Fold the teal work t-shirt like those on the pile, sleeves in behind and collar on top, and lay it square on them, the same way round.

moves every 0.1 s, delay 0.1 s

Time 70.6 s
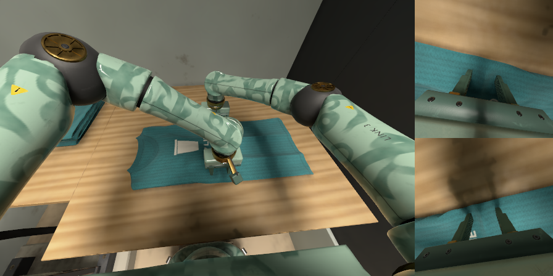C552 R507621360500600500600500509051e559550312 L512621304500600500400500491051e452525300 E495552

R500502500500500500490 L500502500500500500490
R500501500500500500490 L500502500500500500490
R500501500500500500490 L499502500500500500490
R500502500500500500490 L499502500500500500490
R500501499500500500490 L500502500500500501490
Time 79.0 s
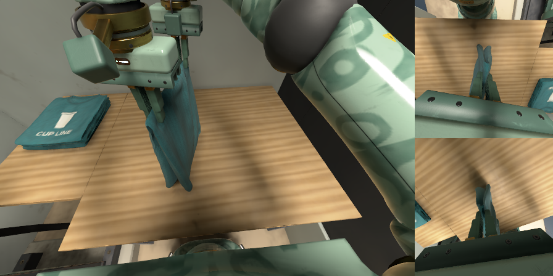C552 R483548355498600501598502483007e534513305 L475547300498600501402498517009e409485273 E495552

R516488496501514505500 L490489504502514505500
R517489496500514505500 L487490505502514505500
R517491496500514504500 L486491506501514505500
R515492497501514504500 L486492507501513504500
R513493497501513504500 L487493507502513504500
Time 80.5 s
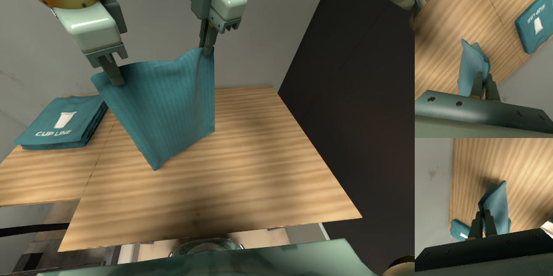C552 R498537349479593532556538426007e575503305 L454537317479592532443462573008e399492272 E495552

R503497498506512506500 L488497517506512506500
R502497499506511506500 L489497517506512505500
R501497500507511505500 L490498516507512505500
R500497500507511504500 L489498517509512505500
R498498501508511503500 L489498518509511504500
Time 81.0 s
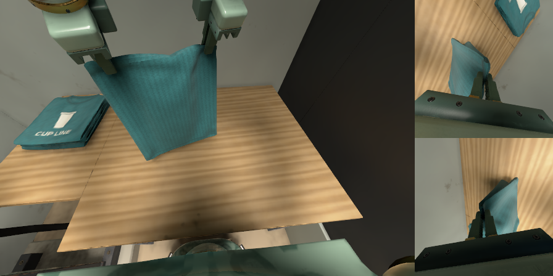C552 R499536349479585548535552422007e579501302 L448535326479585548465448578008e393499273 E495552

R497498502510511503500 L489498518510510503500
R496498502510510503500 L489499519510510503500
R495498502510510502500 L489498520510510503500
R495498502510510502500 L491498521511510502500
R495498502510510503500 L492498522511510502500
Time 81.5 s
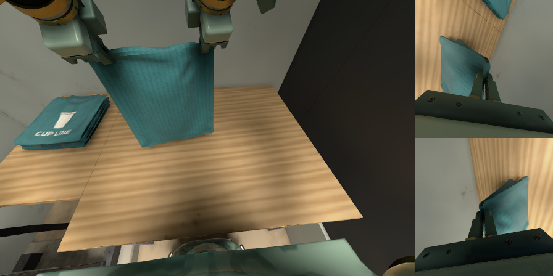C552 R497535350487574566517568428007e576496300 L443535337486574566483433572008e386512273 E495552

R496498502510510503500 L493498524511510503500
R498498504510509502500 L495498525511510503500
R499499514511507501500 L496499529511507502500
R498499525511504501500 L497500533511504501500
R498500531511502501500 L498500535512502501500
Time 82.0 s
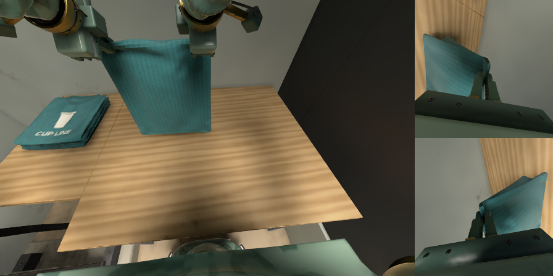C552 R495535357494559581504581442007e570495301 L440534353494559581496419559008e383524275 E495552

R498500529510502501500 L498499532511502501500
R499499517507501500500 L499499519507502500500
R500498505503500500500
hold
L501499499501500500500
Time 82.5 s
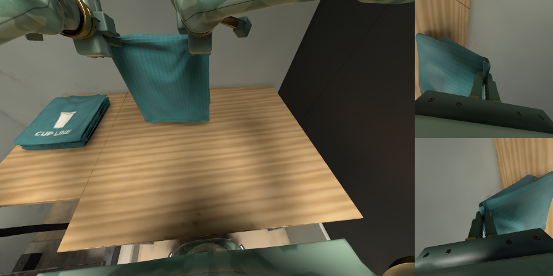C552 R494535365495550586503586450007e568499303 L439534362496550586498414550008e384528277 E495552

hold
hold
hold
hold
hold
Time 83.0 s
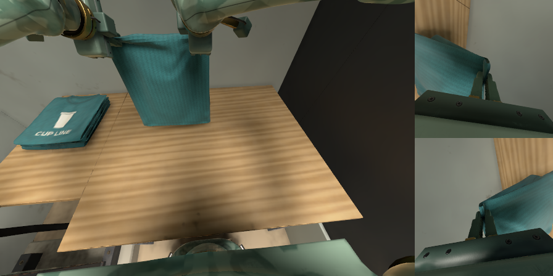C552 R494535365495550586503586450007e568499303 L439534362495550586498413550008e383528277 E495552

L501499499
hold
hold
L500499499
hold
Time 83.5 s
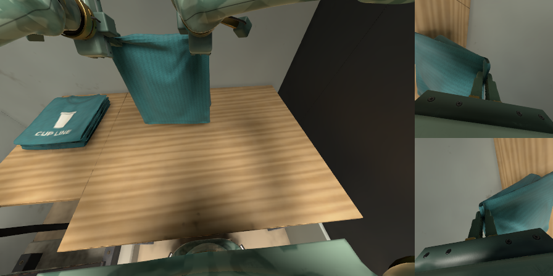C552 R494535365495550586503586450007e568499303 L439534362495550586498413550008e383528277 E495552

hold
hold
hold
hold
hold
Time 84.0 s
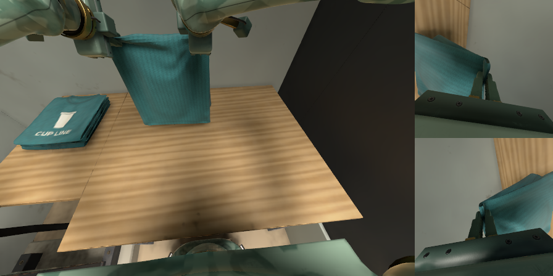C552 R494535365495550586503586450007e568499303 L439534362496550586498413550008e383528277 E495552

hold
hold
hold
hold
hold
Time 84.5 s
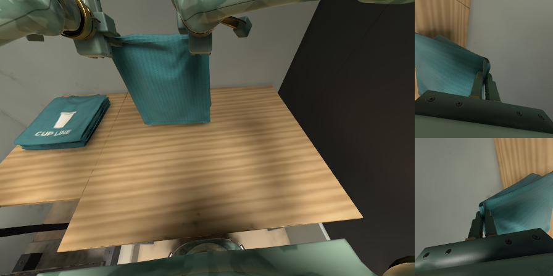C552 R494535365495550586503586450007e568499303 L439534362496550586498413550008e383528277 E495552

hold
hold
hold
hold
hold
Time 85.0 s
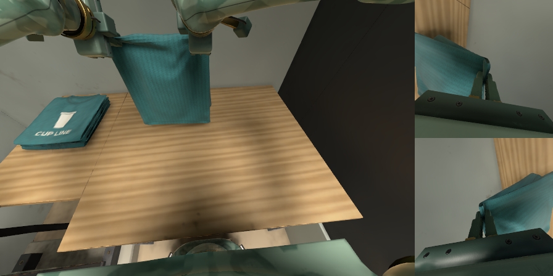C552 R494535365495550586503586450007e568499303 L439534362496550586498413550008e383528277 E495552

hold
hold
R500497498 L500496499e501503501
R500489498e501499501 L501489498e503501502
R500481498501500500500e502500503 L501481497501500500500e505496501
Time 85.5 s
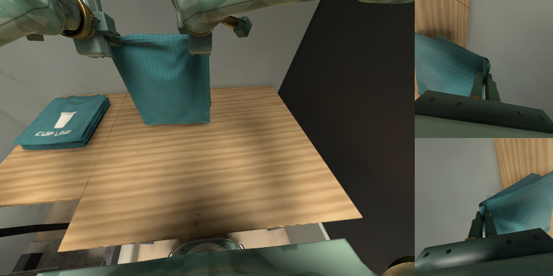C552 R494534365495550586503586450007e568500304 L439534362496550586498413550008e384530277 E495552

R502477498e502498503 L500476498e506492500
R502478499e501497502 L500478499e506489499
R500485500e500500503 L500485500e505491499
R500494502e499508505 L499493502e505499501
Re499510503 Le504505502
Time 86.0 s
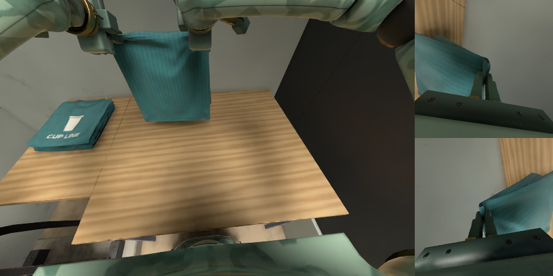C552 R494535370495550587503587450007e568510310 L438534367496550587497413550008e386537282 E495552

L500501500
hold
hold
hold
hold
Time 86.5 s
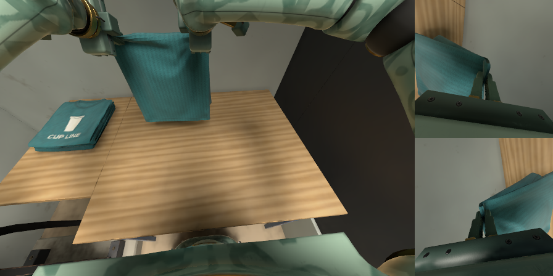C552 R494535370495550587503587450007e568511310 L438535367496549587497413549008e386538282 E495552

hold
hold
hold
hold
hold
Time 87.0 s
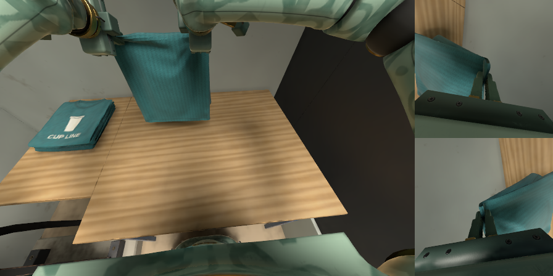C552 R494535370495550587503587450007e568511310 L438535367496550587497413549008e386538282 E495552

hold
hold
R497499501 L497499502
R493500504501498501500 L494500506501499501500
R488501506502497502500 L490501511503499501500
R485501508504496503500 L487501514504499501500
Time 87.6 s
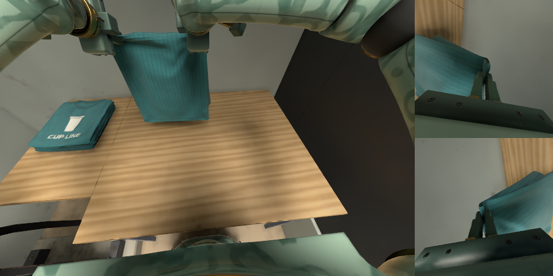C552 R491536372492549587502587451007e567513311 L436535370494548588498412548008e386539282 E495552

R481501510505495503500 L482501517505499501500
R479500511505494503500 L481501519506499502500
R479501511505494504500 L480501519506499502500
R479501511505493504500 L480502519506499501500
R479501512505493504500 L480501520506499501500
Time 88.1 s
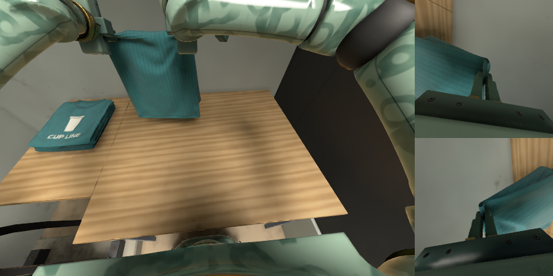C552 R481537377482541589502591458007e562517312 L427536379492540591499409541008e385542281 E495552

R478501511506494504500 L480501520506499502500
R478501511506494503500 L480501519506499502500
R478501511505493503500 L480501519506499501500
R479501511505493504500 L481501520506499501500
R479501511506494504500 L481501520506499502500
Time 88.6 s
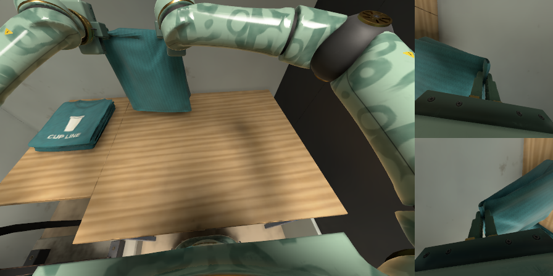C552 R467538385467531589500595467007e555524314 L414538392489530595501405530008e386545281 E495552

R479501511505494504500 L481501519506499502500
R478501510505493504500 L481501519506499501500
R479501510505494504500 L480501519506499501500
R480501511505494504500 L481501519506498501500
R481500510505494503500 L483501517505499502500
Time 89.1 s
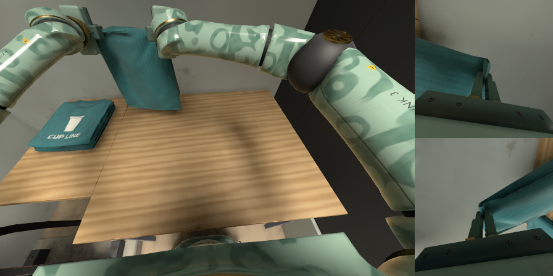C552 R455539391456520587496597475007e546529313 L404539403486520597503402520008e389547284 E495552

R484500508505495503500 L485501515505499501500
R488500505504496503500 L489500511504499501500
R492500503 L493500506503499501500
R496499501501499501500 L497498502
hold
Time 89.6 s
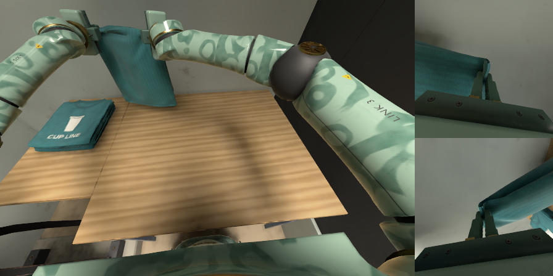C552 R449540394450514585494598480007e540532312 L398540409485514598504401515008e392548286 E495552

R501499499 L500498500
hold
hold
hold
hold
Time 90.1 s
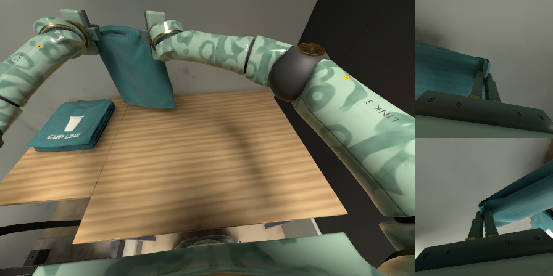C552 R449540394450514585494598480007e541532312 L398540409485514598504401515008e392548286 E495552

R501498499
hold
hold
hold
hold
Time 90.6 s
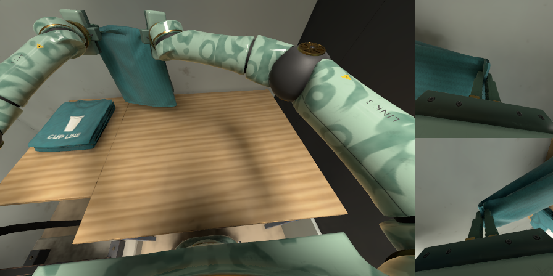C552 R449540394450514585494598480007e541532312 L398540409484514598504401515008e392548286 E495552

hold
hold
L501499499e504509502
Le509518503
Le511520504
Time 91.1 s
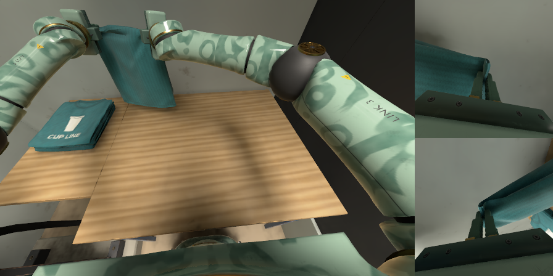C552 R449540394450514585494598480007e541532312 L398540409485514598504401515008e394551287 E495552

Le513520505
Le515520505
L501499500e517518506
Le519517506
L501499499500500500500e521516506
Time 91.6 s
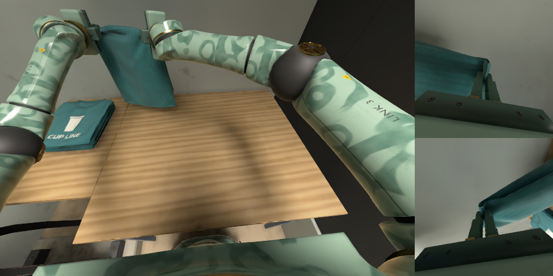C552 R449540394450514585494598480007e541532312 L398540409485514598504401515008e402561289 E495552

Le522515506
Le524513507
Le519509505
hold
L500499499
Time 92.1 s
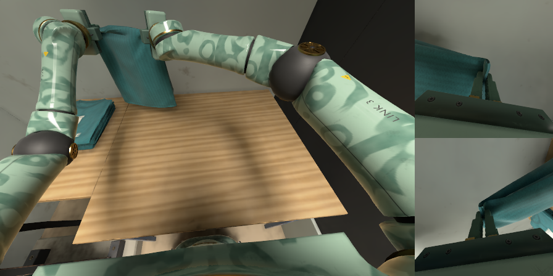C552 R449540394450514585494598480007e541532312 L398540409485515598504401515008e411567292 E495552

hold
hold
hold
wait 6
L500495499e504499502
L500489499e509497505
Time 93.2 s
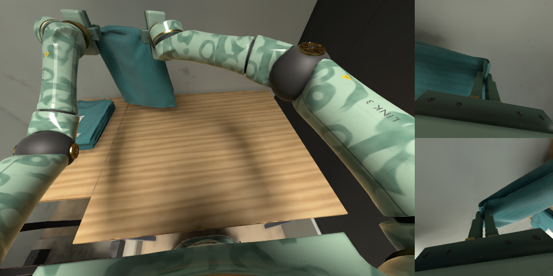C552 R449540394450514585494598480007e541532312 L398540409485514598504401515008e412567292 E495552

L499483499e515495508
L498481499e521494510
L497483499501499500500e526493511
L496489498e530493510
L497497498e532495508
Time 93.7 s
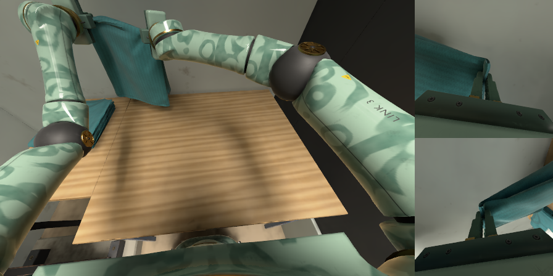C552 R449540394450514585494598480007e541532312 L397532409484514598504401515008e421564296 E495552

L499506499e531498506
L502514500e530500504
L504517501500500501500e526501502
L506516501e520501501
L505511500500500500500e513501500
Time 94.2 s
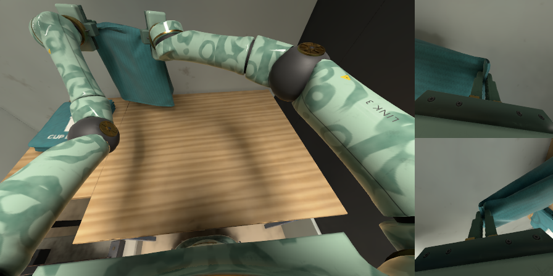C552 R449540394450514585494598480007e541532312 L397539409485514598505401515008e438563299 E495552

L502504499e506500500
hold
hold
hold
hold
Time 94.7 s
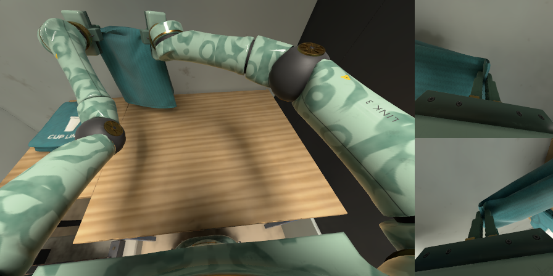C552 R449540394450514585494598480007e541532312 L398540409485514598504401515008e440563299 E495552

hold
E501499
E516489
E542470
E565452
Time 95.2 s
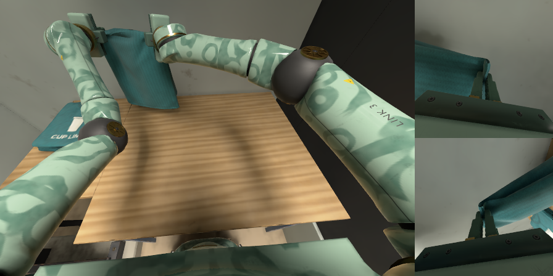C549 R460541397455514588493598481007e546533309 L409541415491514599505401515008e444564303 E499549

E572447
E555459
hold
hold
hold
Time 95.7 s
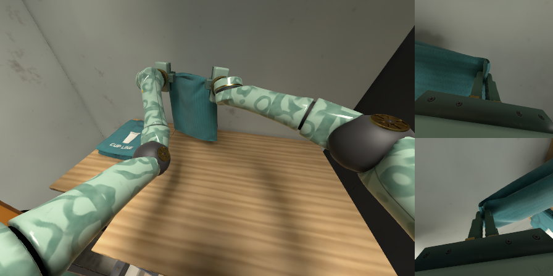C538 R504544400480514597488598483007e564537292 L460545430517514598509401513008e465568313 E514538

hold
hold
hold
hold
hold
hold
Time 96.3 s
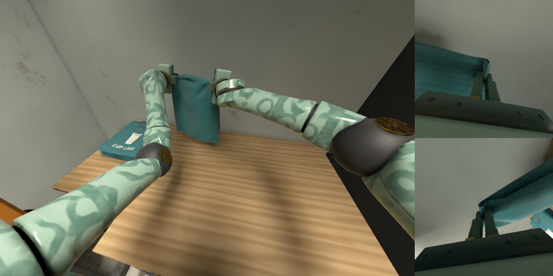C538 R505545400480514597488598483007e564537292 L461545431517514597509401513008e465568313 E514538

B501501503
B504504507
B507507513
B510509519
B512511523
B514514527
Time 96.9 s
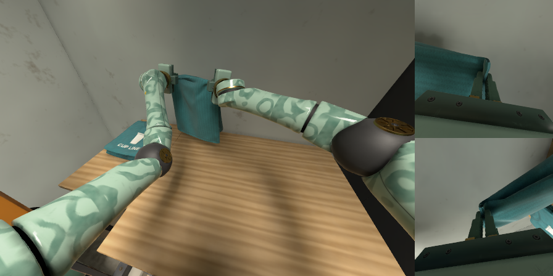C538 R505545400480514597488598483007e563537294 L461545431517514597509401513008e464568313 E514538

B516516531
B518517535
B519518537
B519518537
B519518537
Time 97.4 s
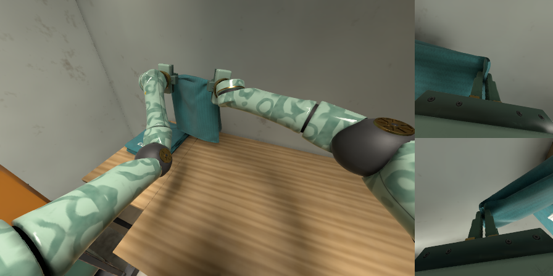C538 R505545399480514597488598483007e563537294 L461545431517514597509401513008e463568314 E514538

B519518537
B518518535
R500499499 B517517532
B515514529
B513512525
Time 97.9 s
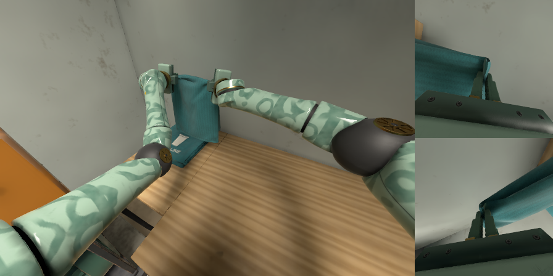C538 R505545399480514597488598483007e563537293 L461545431517514597509401513008e464568313 E514538

B511510520
B508508515
B505505510
hold
hold
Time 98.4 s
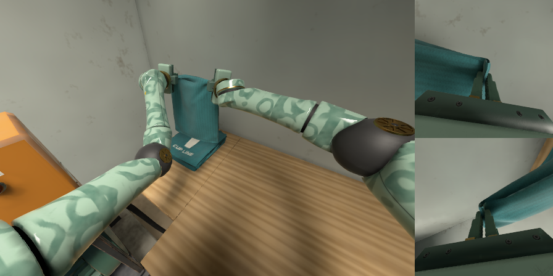C538 R505545399480514597488598483007e565537292 L461545431517514597509401513008e466568313 E514538

hold
hold
hold
L500499499
hold
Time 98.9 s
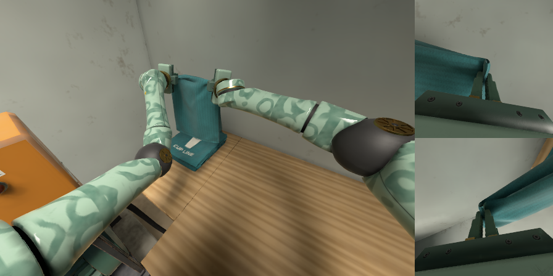C538 R505545399480514597488598483007e565537292 L461545431517514597509401513008e465568313 E514538

hold
hold
hold
hold
hold
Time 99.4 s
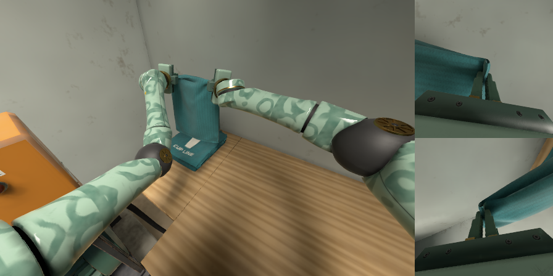C538 R505545399480514597488598483007e565537292 L461545431517514597509401513008e465568313 E514538

hold
hold
hold
hold
hold
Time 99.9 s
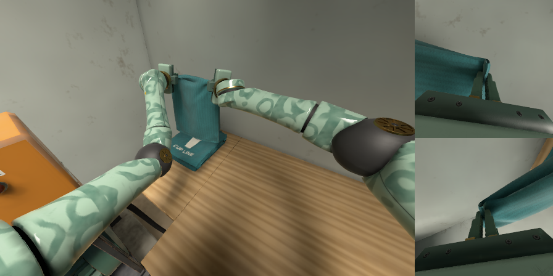C538 R505545399480514597488598483007e565537292 L461545431517514597509401513008e465568313 E514538

hold
hold
hold
hold
hold
hold
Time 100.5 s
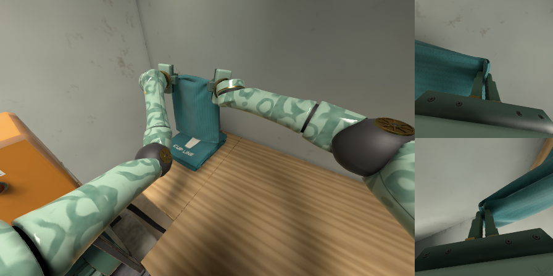C538 R505545399480514597488598483007e565537292 L461545431517514597509401513008e465568313 E514538

hold
hold
R486494489 L489494492
R471490476500499500500 L476488482
R458487455 L462485460
R451486437e496495500 L453484439e510518489
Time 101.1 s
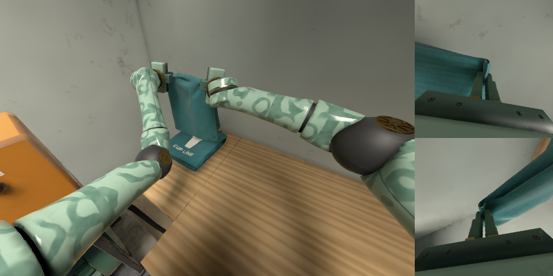C538 R494541389479515597488598483007e564536292 L452541421517514598509401513008e466572311 E514538

R447486426e487495500 L448485427e510513490
R450487430e478497500 L451487430e504505496
R488488485e494495500 L489489485e500495502
R534492549e513493499 L535493550e495485509
R559508579e517500500 L558508579e492484510
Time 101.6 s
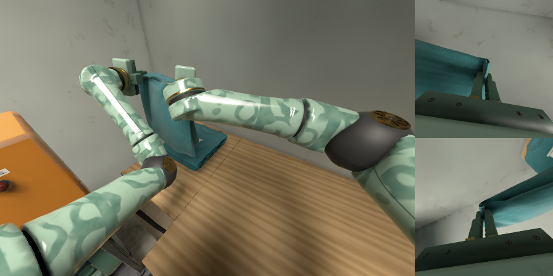C538 R481535371480514597488598483007e560534293 L439535404517514598508401512008e469575310 E514538

R559524577e508511501 L556525575e489486510
R546531561e497517502 L543531559e486485510
R535531547e486517502 L533531546e484480511
R527552534e481530501 L525551532
R516587518499500501500e479552498 L514587516500500501500
